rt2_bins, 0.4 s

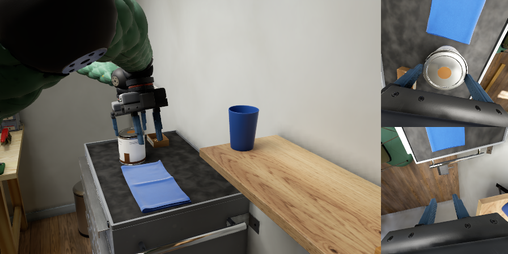R 601 -184 1231, 5 -28 -96, 100 2 5, 39. L 656 289 1093, 7 0 -100, -100 0 -7, 103. Camera 387 -941 1529, 37 87 -33, 92 -40 -1

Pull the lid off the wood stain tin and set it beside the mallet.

0 128 128 128 128 128 128 165 129 128 132 129 126 128 40
